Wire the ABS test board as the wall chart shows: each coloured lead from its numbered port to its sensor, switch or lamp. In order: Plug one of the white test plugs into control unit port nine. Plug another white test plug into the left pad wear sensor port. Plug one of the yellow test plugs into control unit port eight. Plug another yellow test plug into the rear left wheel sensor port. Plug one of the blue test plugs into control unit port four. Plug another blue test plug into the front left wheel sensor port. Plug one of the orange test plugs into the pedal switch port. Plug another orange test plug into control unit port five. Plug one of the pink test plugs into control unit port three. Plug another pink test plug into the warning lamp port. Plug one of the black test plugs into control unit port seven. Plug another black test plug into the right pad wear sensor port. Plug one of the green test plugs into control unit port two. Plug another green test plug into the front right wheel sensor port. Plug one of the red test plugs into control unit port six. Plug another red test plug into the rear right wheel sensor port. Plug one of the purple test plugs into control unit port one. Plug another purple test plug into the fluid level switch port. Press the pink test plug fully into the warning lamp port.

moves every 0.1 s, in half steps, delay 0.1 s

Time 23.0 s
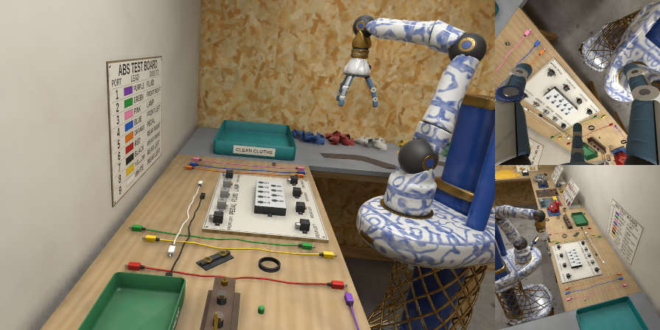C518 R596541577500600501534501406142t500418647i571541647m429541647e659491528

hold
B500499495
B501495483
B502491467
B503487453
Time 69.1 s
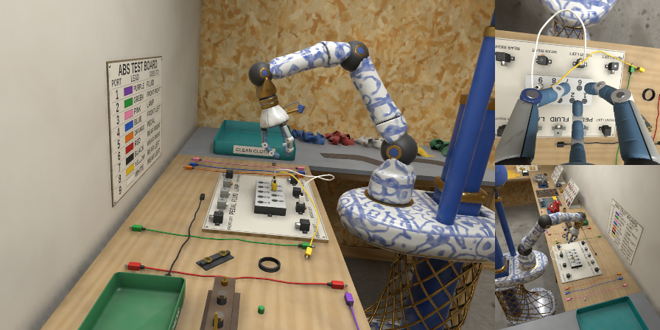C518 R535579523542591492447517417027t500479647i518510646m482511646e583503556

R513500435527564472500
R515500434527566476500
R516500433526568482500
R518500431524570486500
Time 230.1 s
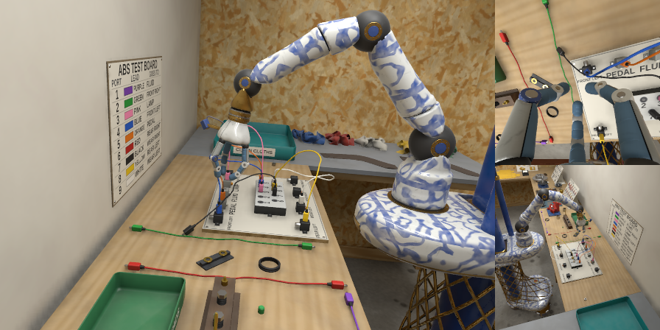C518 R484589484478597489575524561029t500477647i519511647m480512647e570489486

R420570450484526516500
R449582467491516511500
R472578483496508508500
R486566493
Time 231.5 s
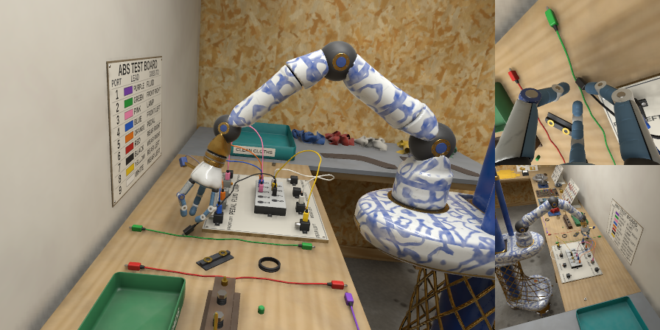C518 R470614475468593484581535548029t500477647i519511647m480512647e555506485

R496526498
R497530499497498502500
R493530497498498504500
R493526497498498504500
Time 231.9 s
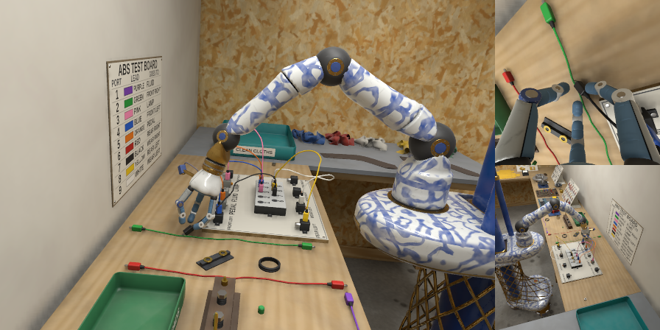C518 R469620474467593482579538548029t500477647i519511647m480512647e553510487

R496522498
R499514498
R499508498
hold
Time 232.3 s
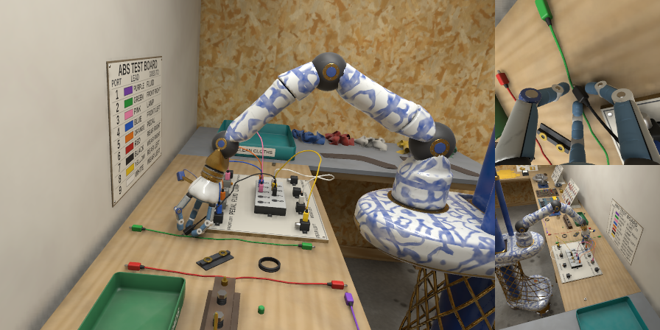C518 R468624474466592481579539548029t500477647i519511647m480512647e551513488

hold
R500500500
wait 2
Rt500503500i497498500m503498500
Rt500505500i496497500m505497500
Rt500505500i496497500
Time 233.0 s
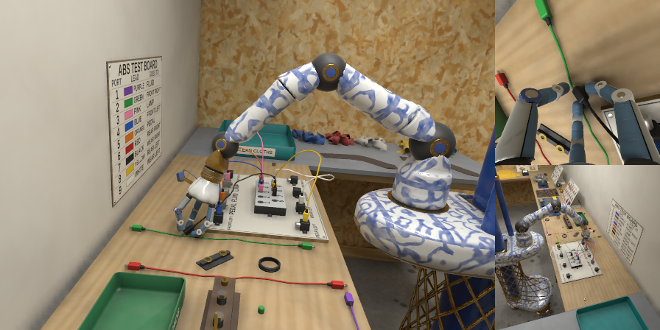C518 R468624474466592481579539548026t500479647i518511647m481511647e551513488

Rt500505500i495497500m505497500
Rt500505500i495498500m505497500
Rt500505500i495498500m505497500
Rt500505500i500500499m501500499
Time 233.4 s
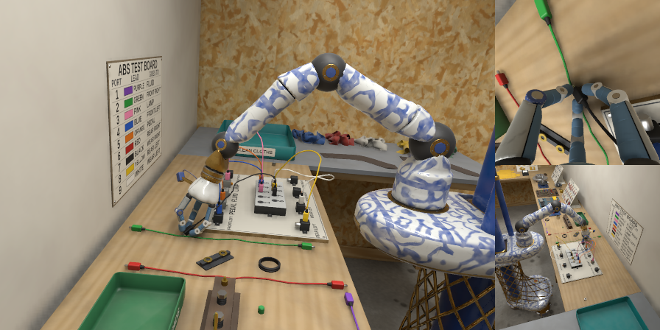C518 R468624474466592481578539548015t500485647i514508647m486508648e551513488

Rt500504498i493496496m508496496
Rt500511493i481490489m519490488
Rt500519488i472485481m528484480
Rt500520487i470485478m530484478
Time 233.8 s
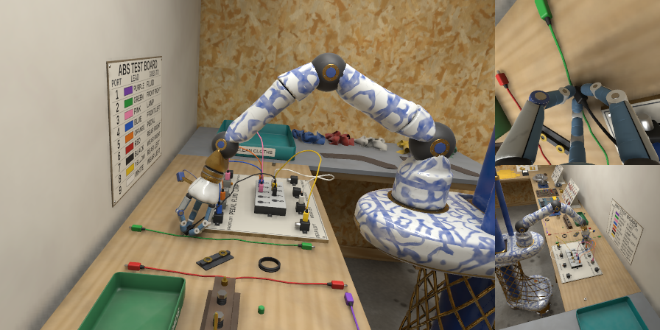C518 R468624474466592481578539548010t500489645i513506646m488506647e551513488

Ri471486479
Rt500518489
Rm529486479
hold
R500496500
R500480500
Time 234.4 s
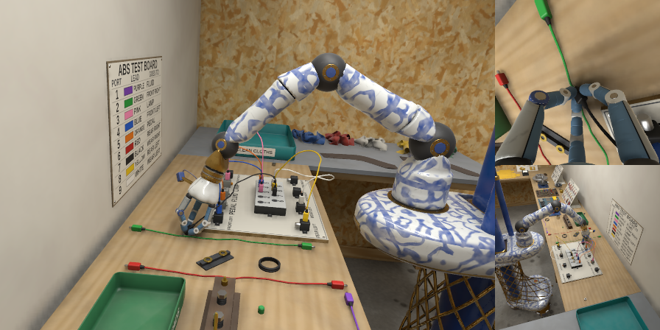C518 R468624474466592481578539548008t500490645i513505646m488505646e551513488

R503462501i470487479
R507448503501502497500
R509438506499504496500
R515428512500506493500
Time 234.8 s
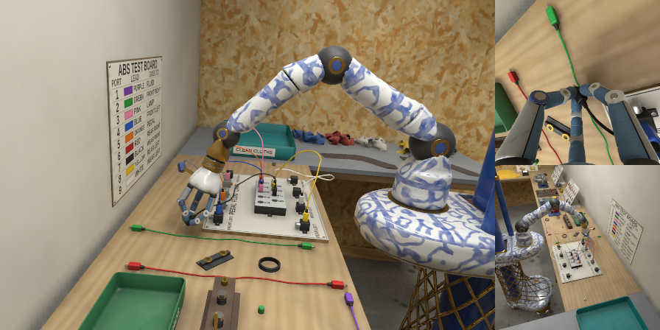C518 R469613475467592482580538547008t500490645i513505646m488505646e555506486

R523420516499508488500m530487478
R531412517500510486500
R536406521500512483500e538454496
R541396525501514480500e539456497
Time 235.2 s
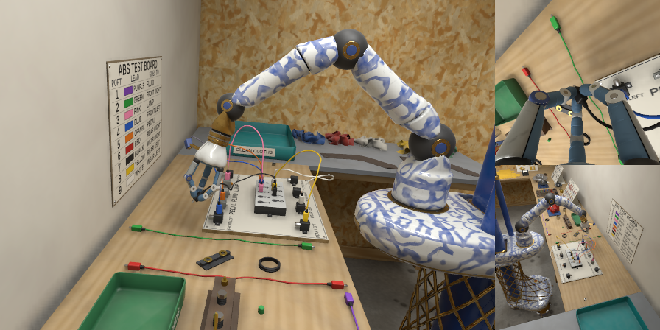C518 R476595478474595484586531541008t500490644i513505646m488505646e563496485

R546388532501516477500i469488478e541458496
R551384536503518476500e539462497
R558390543503520476500
R570412564501524477500
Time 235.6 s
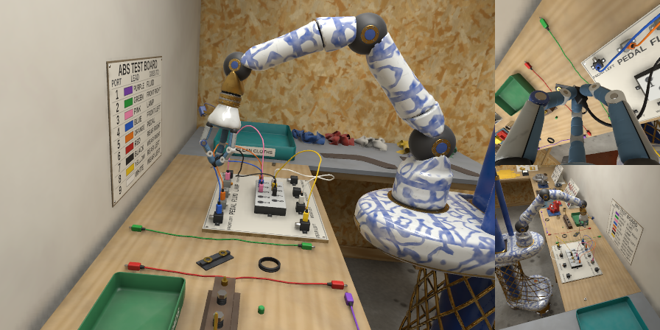C518 R487570486487598488594516529008t500490644i512506646m488505646e573486484

R579440584500526478500
R585468597498528479500
R587490603498528482500
R586498606498528482500
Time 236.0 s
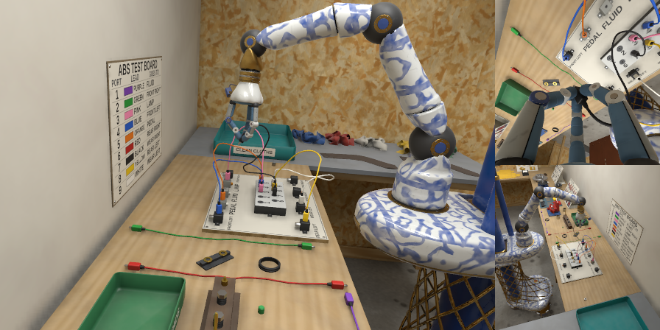C518 R505562506497599488600504509008t500490644i512506646m488505646e582480489

R588500607499528484500
R588500607499528484500
R588500607500528483500t500517490i469488478m531488478
R588502607502528484500
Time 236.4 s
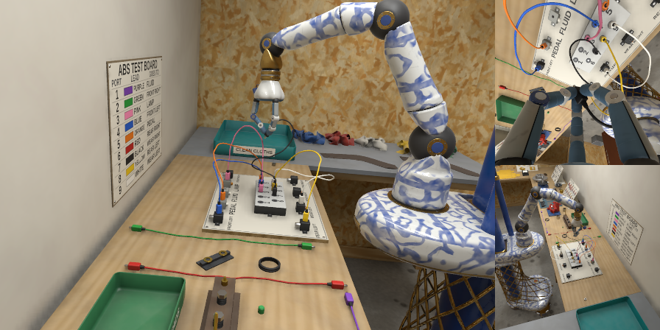C518 R524562529506599486599493488008t500491644i512506646m488506646e587478495

R586502606502528484500
R586504606503528483500
R584512602502528482500
R572544589498526475500
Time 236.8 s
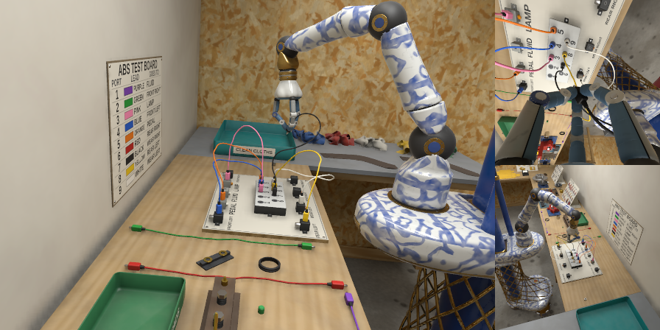C518 R543563552514598485593482467008t500491644i513506646m488506646e587480503

R554580572495526467500
R526606542491520465500
R508614516490514468500t500516491i468489478e432582553
R499610503492510474500
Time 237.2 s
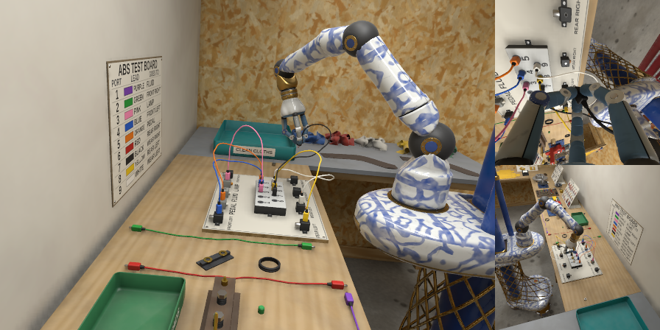C518 R551584562534591475579458455008t500491645i512506646m488506646e573495516

R498602501495506482500
R500590500
R499578498501500497500
R502564492
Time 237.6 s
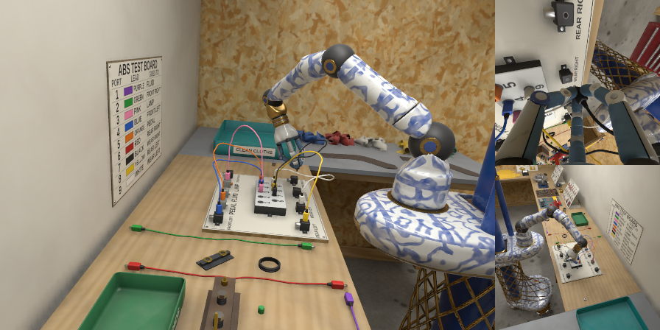C518 R551604561541586471574450455008t500491645i512506646m488506646e564509521

R503548486
R506526477t500518488i471484479m529484478
R507510468
R505502472
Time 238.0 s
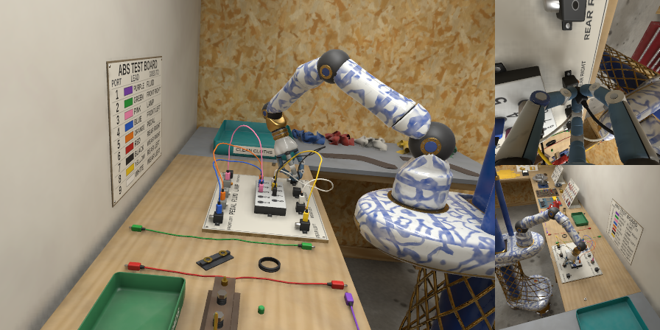C518 R552611557541586471574450455008t500491645i513505646m488505646e563509519

R502498482
R502498492
hold
hold
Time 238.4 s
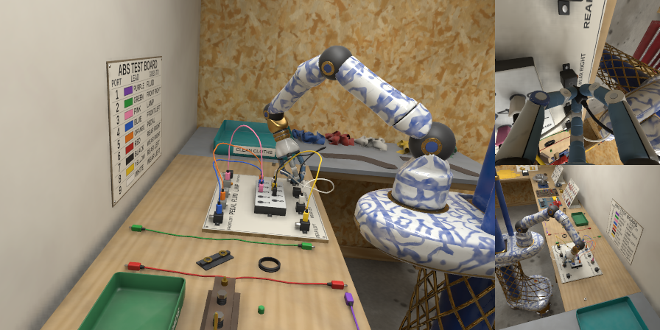C518 R553611554541587471574450455008t500491645i513505646m488505646e563508518

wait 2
R499500498501502502500
R496500498502502503500
R496502498
R499508498
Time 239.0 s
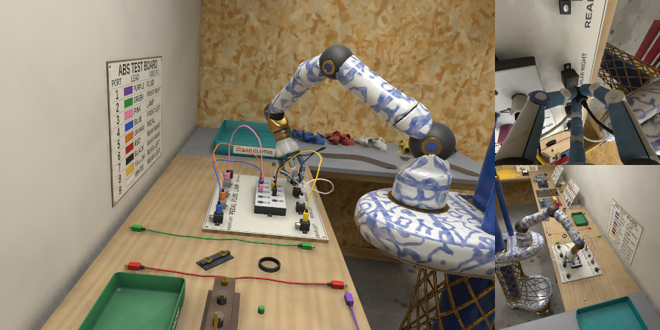C518 R552611554539587472574452453008t500491645i513505646m488505646e563507517

R500512500
R501512502
R500514500
R500518500
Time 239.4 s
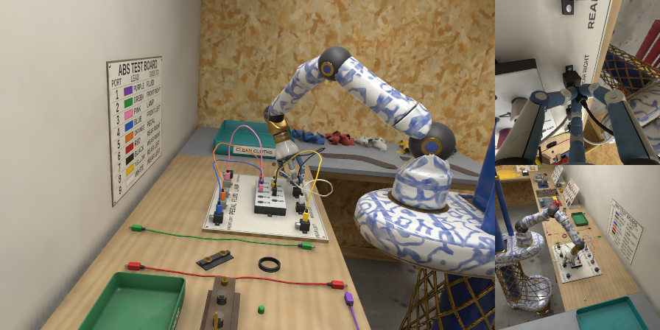C518 R552614554540587472574451453007t500492644i513505646m488505646e563509518

R500522500
R502524499
R502520499
hold
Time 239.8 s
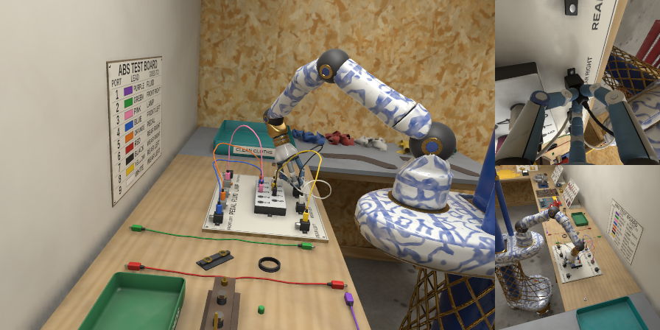C518 R552616554540587472574451453007t500493643i512506646m488506646e562510519

R500506500
R500498500
hold
hold
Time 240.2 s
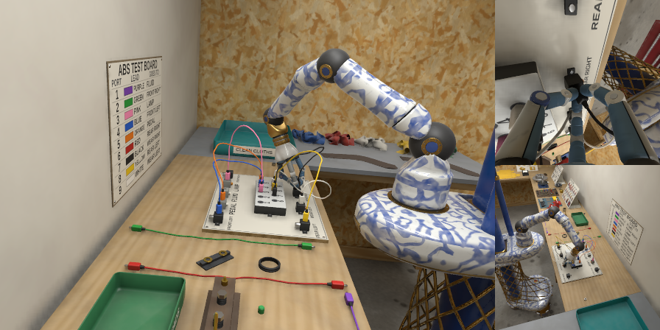C518 R552615554540587472574451453007t500493643i512506646m488506646e562510518

hold
Rt500513492i474486481m527486481
Rt500503498i486493491m515493491
Rt500491502i500502498m500502498
Rt500487503i506505500m494505500
Rt500486503i506505500m494505500
Rt500489503i506505501m494505501
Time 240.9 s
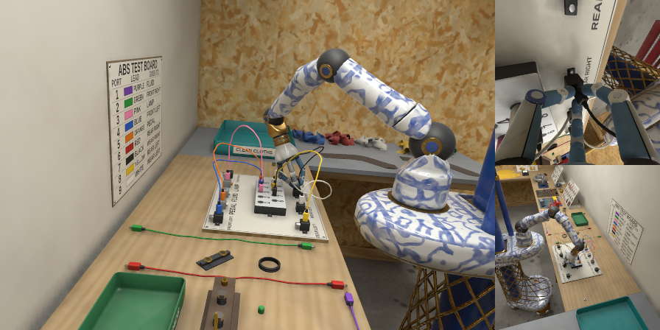C518 R552615554540587472574451453019t500486644i517510646m483509646e562510518

R500500500t500489504i502502501m497502501
Rt500489504m499500500
Rt500488504i499499500m501499500
Rt500487505
R495490503502498503500t500487505
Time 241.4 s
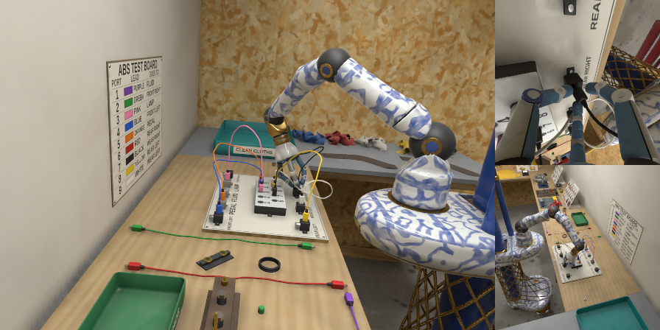C518 R552615554539587472574452453025t500483644i519511647m481511647e562509518

R488470508505498507500t500486505
R487446509511500517500t500495502
R488424511520500530500t500505498e558412468
R491406508527500540500t500508498
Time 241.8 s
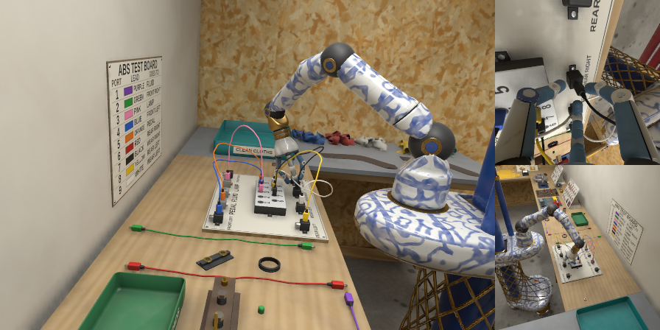C518 R549607556531593478579462451032t500471649i519511647m482510647e569498514

R493390507532500544500t500506498
R494380492524488535500
R495376472511468517500
R495390457501448502500
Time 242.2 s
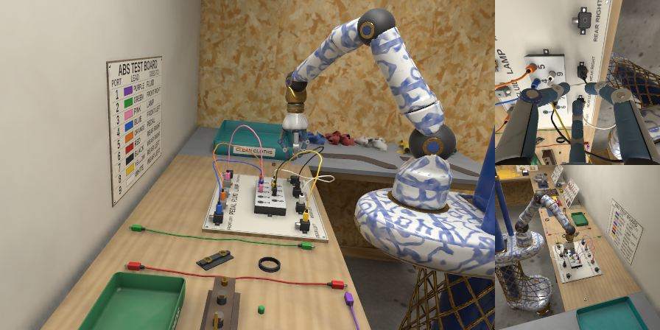C518 R547583556504600497588495453027t500478647i519511647m482510647e590478500

R493410444498434494500
R492436435497426492500
R492460428494424492500
R491480426494424492500
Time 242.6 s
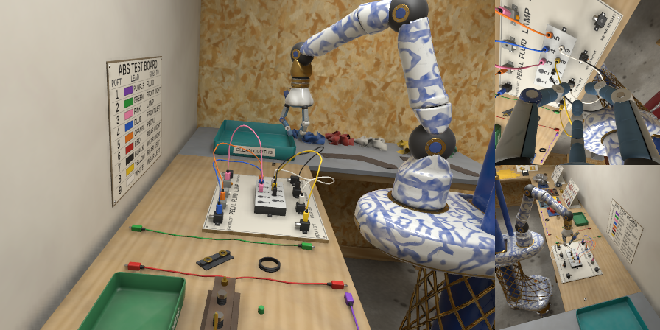C518 R546565543507600500600493501027t500478647i519511647m482510647e600472493

R491494424493426490500
R490498422492426491500
R490500422490426490500
R490500422489428491500
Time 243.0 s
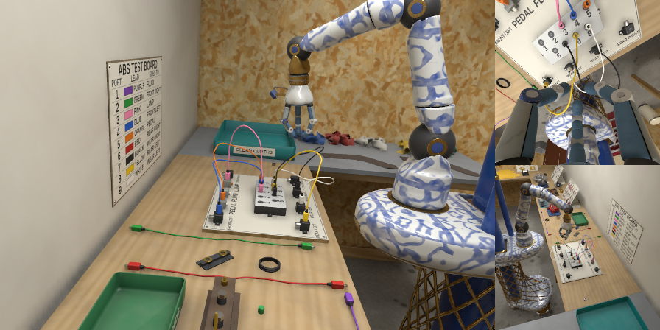C518 R544563526513599502583488555027t500478647i519511647m482510647e603471490

R490500422489428491500
R490500422489428491500
R490500422486428490500
R491502424486428490500
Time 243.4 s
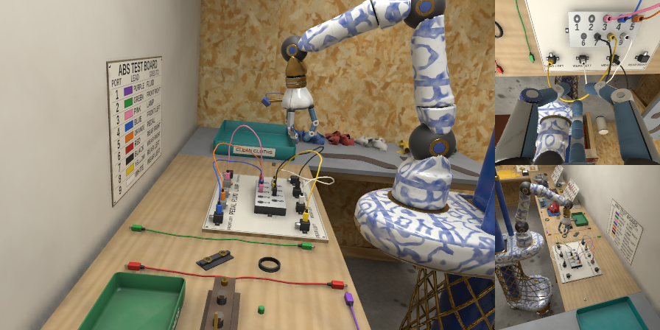C518 R542563509519598503540489591027t500478647i519511647m482510647e603471487

R491502424484428491500
R490500422483428490500
R490498422483428490500
R491500424480430489500
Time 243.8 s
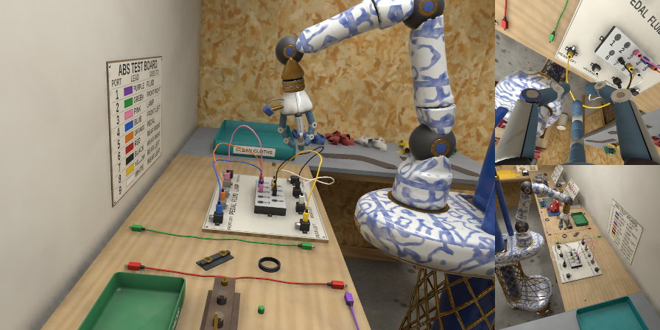C518 R540563492524597505485499599027t500478647i519511647m482510647e600472484

R492500424480430489500
R490502425480430489500
R491504424479430487500
R491518434478432481500
